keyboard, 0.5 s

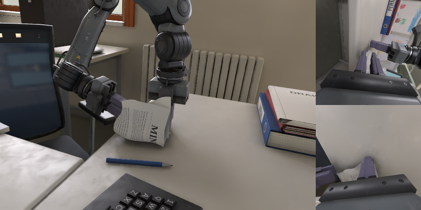R 44 277 574, 2 100 0, 96 -2 -27, 0. L -57 261 601, 88 34 -33, 32 -94 -12, 16. Base. Camera 291, 3 36 93, 100 -7 0

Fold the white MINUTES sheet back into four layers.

L> a11 r4 w21 i1 e13 j2 z6
